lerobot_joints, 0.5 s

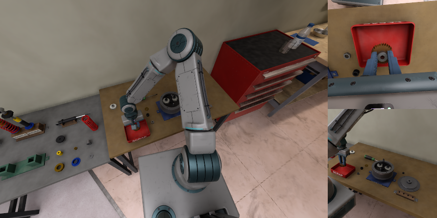R joints 9 53 54 126 -71 42 85, 384 226 86, -1 0 -100, -18 98 1, 21. Torso joints 597. Base. Head -12 55. Camera -6 135 797, 55 -12 -82, -22 -98 0
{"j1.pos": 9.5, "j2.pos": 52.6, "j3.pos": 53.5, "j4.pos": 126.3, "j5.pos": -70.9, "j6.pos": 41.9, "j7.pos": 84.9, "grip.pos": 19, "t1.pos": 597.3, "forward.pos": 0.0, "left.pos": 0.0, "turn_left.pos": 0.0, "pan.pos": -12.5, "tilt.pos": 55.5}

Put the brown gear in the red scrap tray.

{"j1.pos": 6.7, "j2.pos": 54.3, "j3.pos": 51.0, "j4.pos": 125.6, "j5.pos": -73.5, "j6.pos": 40.5, "j7.pos": 87.7, "grip.pos": 0, "t1.pos": 597.3, "forward.pos": 0.0, "left.pos": 0.0, "turn_left.pos": 0.0, "pan.pos": -12.4, "tilt.pos": 55.5}
